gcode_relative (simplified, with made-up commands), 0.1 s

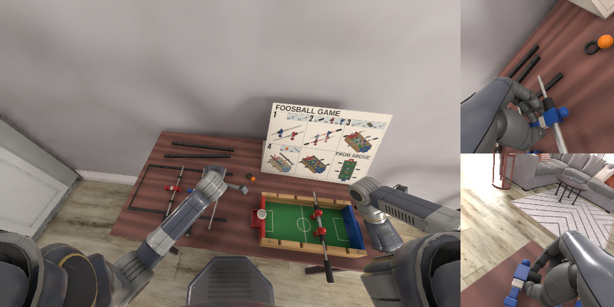R 223 -528 40, -3 -36 -93, -96 -24 12, 7, tips 15 28 124, 16 56 125, 6 44 71, -9 40 62, -20 38 55. L 445 57 48, 3 17 -99, -99 13 0, 6, tips 9 -34 124, 25 -55 125, 5 -55 123, -10 -42 57, -21 -38 54. Base. Head 0 53. Camera 107 -2 701, 60 0 -80, 0 -100 0

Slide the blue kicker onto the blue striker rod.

T1 G91 G1 X0.7 Y0.5 Z0.3 A0.0 B0.0 C0.0 S0.0
T2 G91 G1 X0.0 Y0.0 Z0.0 A0.0 B0.0 C0.0 S0.0
